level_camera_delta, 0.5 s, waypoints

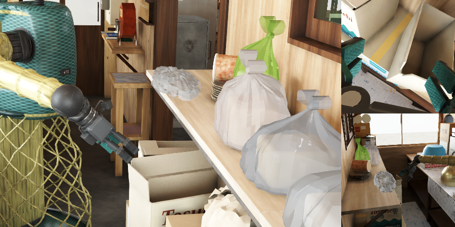R -114 550 1510, 63 71 31, 51 -8 -85, 106. Camera 1580, 1 28 96, 100 -4 0

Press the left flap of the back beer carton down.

R486560460519516487506
